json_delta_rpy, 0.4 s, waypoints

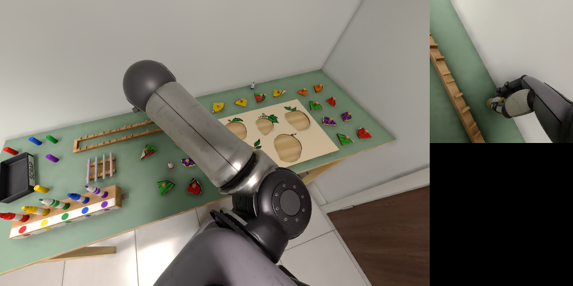R 648 -261 26, 0 0 -100, 97 -22 0, 7, tips 13 30 104, 20 50 105, 5 50 105, -8 34 54. Base. Head -48 58. Camera 97 -53 580, 35 -39 -85, -75 -66 0

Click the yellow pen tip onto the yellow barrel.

{"arm": {"position": {"x": 0.3, "y": -0.2, "z": -0.5}, "grip": 0.00, "thumb": {"thumb_x": 1.0, "thumb_y": 11.0, "thumb_z": -3.0}, "index": {"index_x": -0.9, "index_y": -5.9, "index_z": -2.2}, "middle": {"middle_x": -0.8, "middle_y": -6.9, "middle_z": -2.9}, "ring": {"ring_x": 0.0, "ring_y": 0.0, "ring_z": -3.5}}, "base": {"forward": 0.3, "left": 0.4, "turn_left": 0.0}, "head": {"pan": 0.1, "tilt": 0.0}}
